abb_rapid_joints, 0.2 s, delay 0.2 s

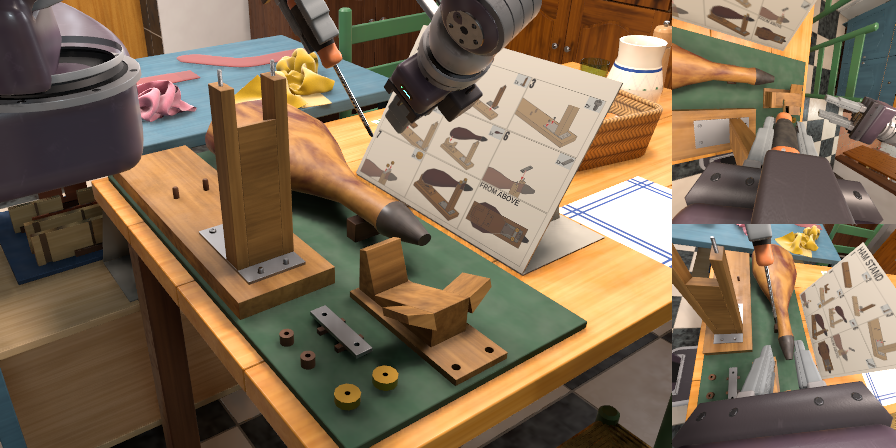R joints 18 11 71 70 69 53 9, 450 -139 1047, 25 70 -67, 94 -2 33, 30. L joints -10 0 54 95 73 29 -58, 429 19 1103, 24 -52 -82, -12 -86 50, 30. Torso joints 852. Base. Camera -29 -690 1310, 49 72 -50, 82 -57 -1
T_ROB_R: MoveAbsJ [17.8,10.5,71.4,69.9,68.6,53.2,9.3], vmax, fine, tool0;
T_ROB_R: g_MoveTo 30.0;
T_ROB_L: MoveAbsJ [-9.8,-0.5,54.1,94.9,72.5,29.4,-57.7], vmax, fine, tool0;
T_ROB_L: g_MoveTo 29.7;
Set_torso [851.5];
Set_base [0.0,0.0,0.0];

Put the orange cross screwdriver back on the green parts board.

T_ROB_R: MoveAbsJ [17.7,10.6,71.4,69.8,68.6,53.2,9.4], vmax, fine, tool0;
T_ROB_L: MoveAbsJ [-12.2,-2.2,67.9,84.2,90.3,35.8,-76.2], vmax, fine, tool0;
T_ROB_L: g_MoveTo 0.0;
